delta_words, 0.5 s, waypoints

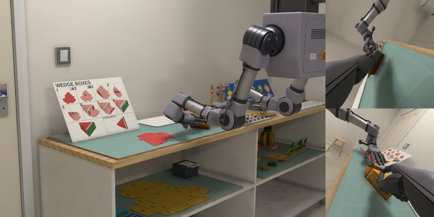R 277 460 2285, -37 92 -15, -85 -39 -34, 0, tips 33 78 95, 27 112 121, 5 40 64, -11 37 59, -27 36 54. L 124 485 2155, -3 84 54, -70 36 -61, 32, tips 56 -104 74, 30 -143 97, 5 -157 97, -20 -145 97, -44 -122 86. Base. Camera 1297, 0 17 99, 100 0 0

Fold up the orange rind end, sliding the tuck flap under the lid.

R right 2 down 5 near 2 tipright 1t500500500i498490503m500500501r500500500l500500500 L right 7 down 4 away 10 tipnear 1 cw 1 tipright 2 close 3t500500500i500500500m500505505r500500500l500500499 B500500500
